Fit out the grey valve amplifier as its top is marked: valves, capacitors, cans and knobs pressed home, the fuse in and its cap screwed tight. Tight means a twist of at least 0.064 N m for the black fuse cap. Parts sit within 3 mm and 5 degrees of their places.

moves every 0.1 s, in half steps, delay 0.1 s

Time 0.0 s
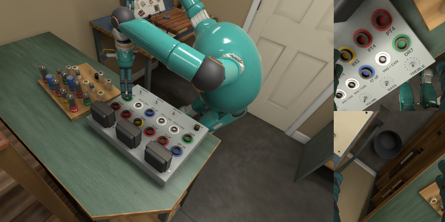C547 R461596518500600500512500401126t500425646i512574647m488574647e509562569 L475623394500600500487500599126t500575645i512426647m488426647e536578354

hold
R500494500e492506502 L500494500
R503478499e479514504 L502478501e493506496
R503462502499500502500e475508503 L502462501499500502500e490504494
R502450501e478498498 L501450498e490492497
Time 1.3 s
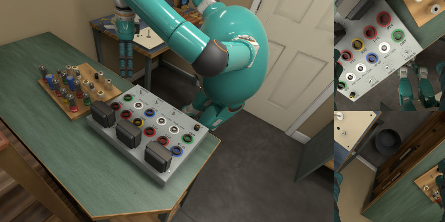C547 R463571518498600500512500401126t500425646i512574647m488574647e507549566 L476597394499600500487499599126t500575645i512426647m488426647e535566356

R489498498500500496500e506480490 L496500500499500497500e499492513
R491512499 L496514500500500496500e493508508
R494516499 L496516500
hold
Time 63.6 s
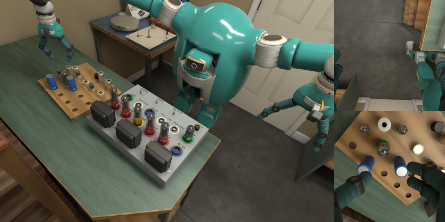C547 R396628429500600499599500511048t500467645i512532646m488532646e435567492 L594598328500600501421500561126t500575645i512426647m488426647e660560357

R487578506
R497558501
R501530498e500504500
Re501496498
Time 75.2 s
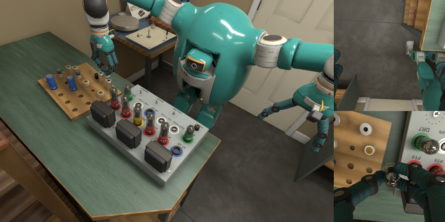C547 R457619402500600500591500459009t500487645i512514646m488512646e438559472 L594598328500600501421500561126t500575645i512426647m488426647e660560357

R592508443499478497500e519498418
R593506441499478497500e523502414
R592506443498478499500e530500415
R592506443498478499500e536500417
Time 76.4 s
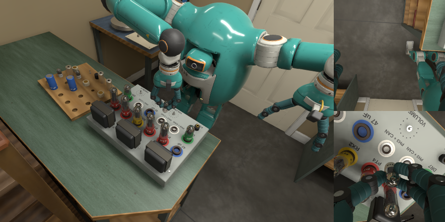C547 R516626365503600499600497507009t500488645i512514646m488512646e467563421 L594598328500600501421500561126t500575645i512426647m488426647e660560357

R534562478498492499500
R512550491t500523488i500479491m500483492
R500530500
hold
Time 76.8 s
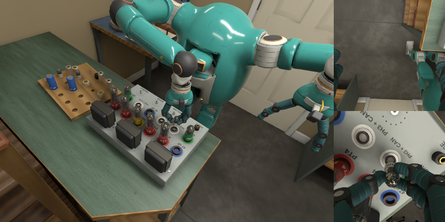C547 R522638361503600499599497512008t500488645i512514646m488512646e471570416 L594598328500600501421500561126t500575645i512426647m488426647e660560357

R500500500
hold
Rt500524487i500478490m500482491
R502504501
R501508503
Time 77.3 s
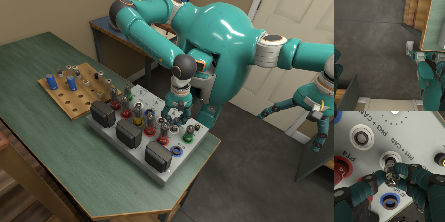C547 R522638361503600498599497512008t500488645i512514646m488512646e470570416 L594598328500600501421500561126t500575645i512426647m488426647e660560357

R501512503e503500499
R500514500501500498500e501504498
R501516498e502506497
R500522500
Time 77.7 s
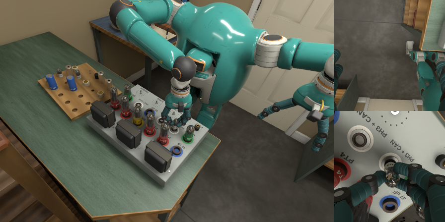C547 R522641361504600499599496512008t500488645i512514646m488512646e470570416 L594598328500600501421500561126t500575645i512426647m488426647e660560357

R500522500
R500528500
R500524500
hold
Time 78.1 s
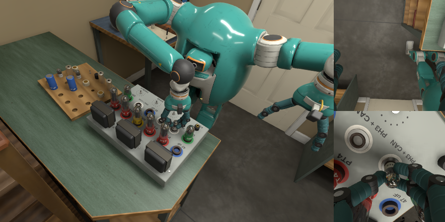C547 R522642361504600498599496512008t500488644i512514646m488512645e470571416 L594598329500600501421500561126t500575645i512426647m488426647e660560357

R500510500502500501500
R500500500
R500500500
R500500500
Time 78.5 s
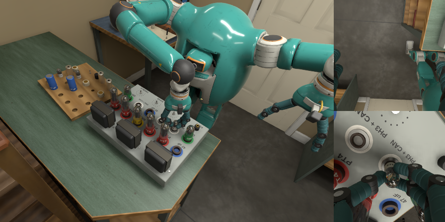C547 R522642361504600499599496512008t500488644i512514646m488512645e471571416 L594598328500600501421500561126t500575645i512426647m488426647e660560357

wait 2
R500500500t500519491i500484494m500486495
R500498500t500507497i500494498m500495498
Rt500499500i500501500m500501500
Rt500498500i500502500m500502500
R500494500t500497500i500503500m500503500
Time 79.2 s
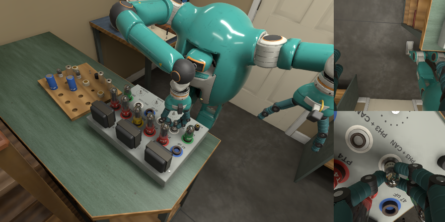C547 R522642361504600499599496512011t500486645i512515647m488514646e471571416 L594598328500600501421500561126t500575645i512426647m488426647e660560357

R500486500t500496500i500504500m500504500
R500468500t500487500i500511500m500512500
R498450503t500489500i500509500
R487432511500504500500
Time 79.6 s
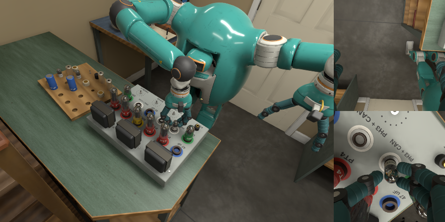C547 R522637361504600499599497512027t500478645i512522647m488521646e470568417 L594598328500600501421500561126t500575645i512426647m488426647e660560357

R472426520500508500500t500497500e478454529
R446440535502516501500e459458545
R423462552502524501500e440472562
R410486561502528501500e429488572
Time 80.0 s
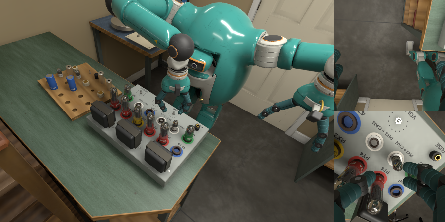C547 R514623367503600499600497503037t500473645i512526647m488527646e462560426 L595598328500600501421499561126t500575645i512426647m488426647e660560357

R409502562502528501500e433494577
R409510562503528499500e436500580
R410506561502528501500e444498583
R409510562502528501500e450502584
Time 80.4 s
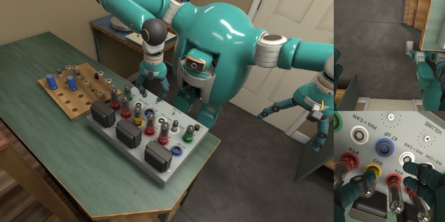C547 R494623381503600499598497482037t500473645i512526647m488527646e448559444 L594598328500600501421499561126t500575645i512426647m488426647e660560357

R408506561502528501500e457502588
R409508562502526501500e464504588
R410508561502526501500e469506587
R410508561502528501500e476504588
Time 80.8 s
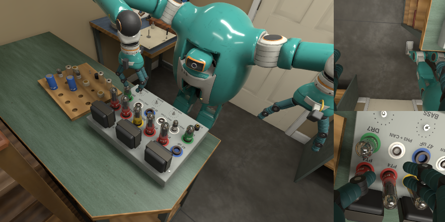C547 R475625394502600499593498462037t500473645i512526647m488527646e439560463 L594598328500600501421499561126t500575645i512426647m488426647e660560357

R409508562502528501500
R410506561502528501500
R410508561502528501500
R409508560502528501500
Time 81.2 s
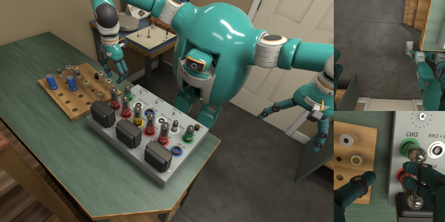C547 R455627408502600499583498444037t500473645i512526647m488527646e436561482 L594598328500600501421499561126t500575645i512426647m488426647e660560357

R409508560502528501500
R410506561500528500500e507498567
R409508562500528500500
R410506561501526503500
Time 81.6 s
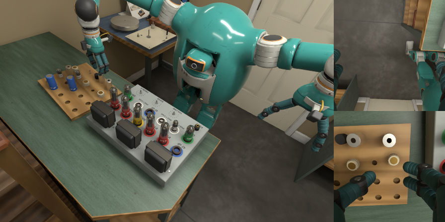C547 R435628421502600499569498428037t500473645i512526647m488527646e437562497 L594598328500600501421499561126t500575645i512426647m488426647e660560357

R409508562501528503500
R410514561502528501500
R414524558502526501500
R424544550501524503500
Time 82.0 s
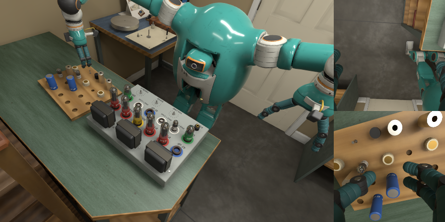C547 R416631435501600500553499415037t500473645i512526647m488527646e438564506 L594598328500600501421499561126t500575645i512426647m488426647e660560357

R438560542499520502500
R461562526500512500500
R482552510
R497530501
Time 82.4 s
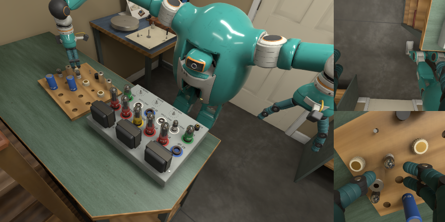C547 R405642442501600500542500409037t500473645i512526647m488527646e438568506 L594598328500600501421500561126t500575645i512426647m488426647e660560357

R500510500
hold
hold
R503516499t500504500i500494500m500495500
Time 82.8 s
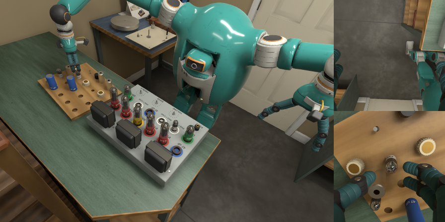C547 R405645442500600500542500409037t500473645i512526647m488527646e438568506 L594598328500600501421500561126t500575645i512426647m488426647e660560357

R504530500
R503534499t500504500
R501528498t500504500i500494499m500495500e498498492
R500522500t500504500i500494499m500496500e498498492
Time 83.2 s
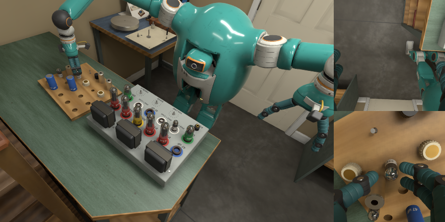C547 R405651442500600500542500409027t500477645i512520647m488522646e437569505 L594598328500600501421500561126t500575645i512426647m488426647e660560357

R498514499t500504500i500495500m500495500
R500512500t500504500i500496500m500495500
R500502500t500504500i500496500m500496500
Rt500504500i500495500m500495500
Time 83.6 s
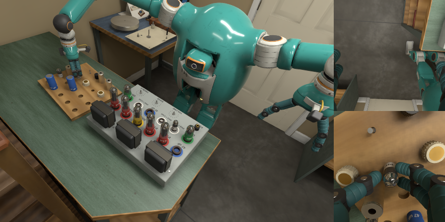C547 R405654442500600500542500409016t500482645i512515646m488516646e437569504 L594598328500600501421500561126t500575645i512426647m488426647e660560357

Rt500504500m500495500
Rt500499500i500501500m500495500
Rm500498500
Rt500509497i500492497m500494498
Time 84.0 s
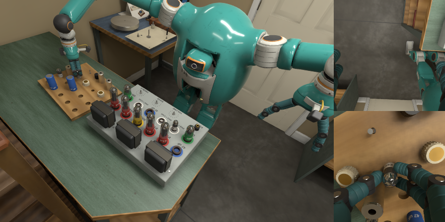C547 R405653442500600500542500409014t500482645i512514647m488513647e437569505 L594598328500600501421500561126t500575645i512426647m488426647e660560357

Rt500519493i500485495m500489495
R500496500t500514495i500488496m500491496
R500476500t500514494i500487495m500489495
R501450498t500516492i500484493m500487494
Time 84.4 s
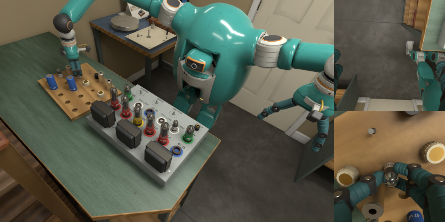C547 R405652442500600500542500409009t500486645i512513647m488511646e437569505 L594598328500600501421500561126t500575645i512426647m488426647e660560357

R509424493
R522410487500498500500
R545418471500494500500
R566434456500490500500
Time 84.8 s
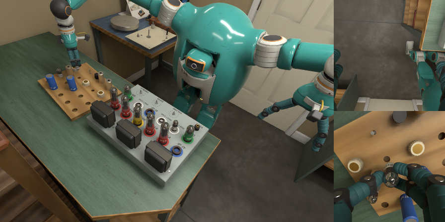C547 R410634439500600499544499410009t500486644i512513646m488511646e439565507 L594598328500600501421500561126t500575645i512426647m488426647e660560357

R581456446501490498500m500488495
R586472442501490498500
R590480439500488500500t500515493e493484461
R589484441498488499500
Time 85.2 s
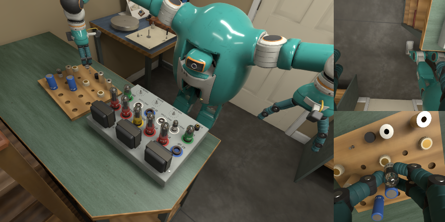C547 R428627427500600500551500414009t500486644i512513646m488511646e438562500 L594598328500600501421500561126t500575645i512426647m488426647e660560357

R590482439499488497500
R590484439499488497500
R590484439500488500500
R591484440500488500500e502484427
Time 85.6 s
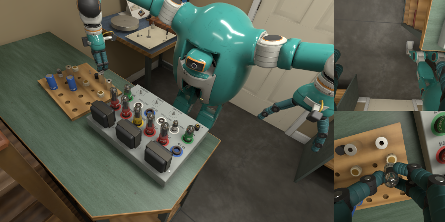C547 R448623413501600499559499419009t500486644i512513646m488511646e437560487 L594598328500600501421500561126t500575645i512426647m488426647e660560357

R590482439499488497500
R590482439499488497500
R590484439498488499500
R592484439498488499500e522482416
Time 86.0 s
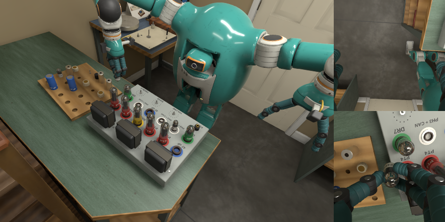C547 R467620400501600499566498425009t500486644i512513646m488511646e439558470 L594598328500600501421500561126t500575645i512426647m488426647e660560357

R590484439498490499500
R590482439498490499500
R590484439499488497500
R590484439499488497500e547490414
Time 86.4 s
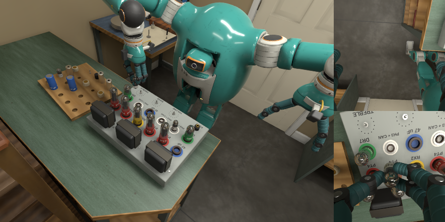C547 R487616387502600499572497430009t500486644i512513646m488511646e446555451 L594598328500600501421500561126t500575645i512426647m488426647e660560357

R590492439498488499500e554488418
R589502441498488499500
R576526450498490499500
R558554462498492499500
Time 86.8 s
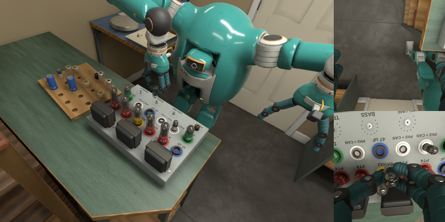C547 R505617375503600499577497437009t500486644i512513646m488511646e457554434 L595598328500600501421500561126t500575645i512426647m488426647e660560357

R532580477
R512592491e503542476
R501580498e498534487
R499560502i500483492m500489495
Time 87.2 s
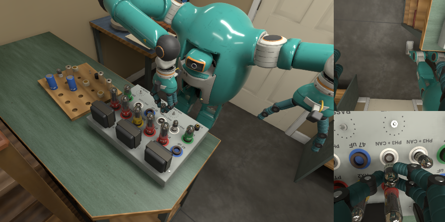C547 R510635372503600499579497438009t500486644i512513646m488511646e459563427 L594598328500600501421500561126t500575645i512426647m488426647e660560357

R499528502t500517492i500482492m500488495
R500512500t500515493i500483492m500489495
hold
hold
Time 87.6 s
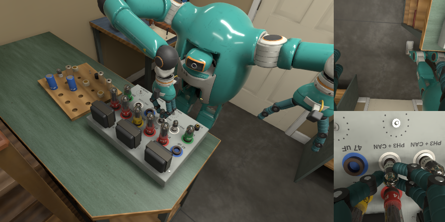C547 R510639372503600498579496438009t500486645i512513646m488511646e459565427 L594598328500600501421500561126t500575645i512426647m488426647e660560357

R500502500502500501500
R502506501
R503510499502500501500
R501514498
